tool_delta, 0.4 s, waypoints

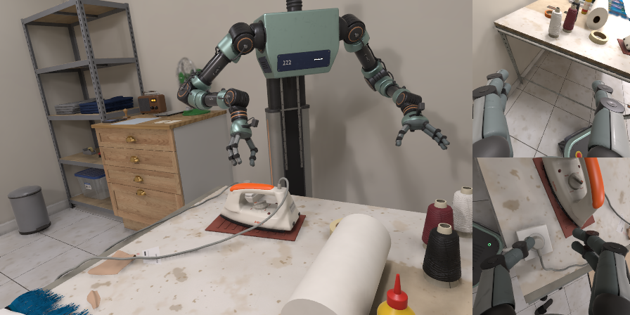R 0 298 1043, 4 87 -49, -67 -34 -66, 58, tips 0 -35 145, 12 41 146, -12 41 146. L 625 308 1082, -22 53 -82, -97 -8 21, 126, tips 0 75 145, 12 -74 147, -12 -74 147. Camera 1162, -3 26 97, 99 10 0

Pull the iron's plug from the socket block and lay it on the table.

R458473520510499517501t500496501i500497500m500497500 L500500500
